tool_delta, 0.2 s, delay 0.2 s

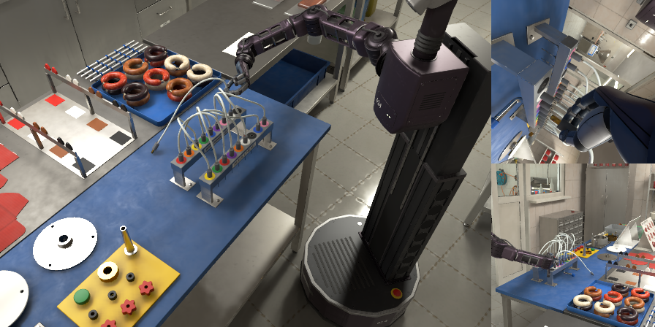R -55 906 1189, -74 24 -62, 64 0 -77, 11, tips 14 26 104, 21 49 105, 5 49 105, -8 36 47, -18 35 43. Base. Camera 1077, 0 73 68, 100 0 0

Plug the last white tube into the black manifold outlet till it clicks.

R505533488500500500489t502517494i498491497m499491495r500500500l501499501 B500500500
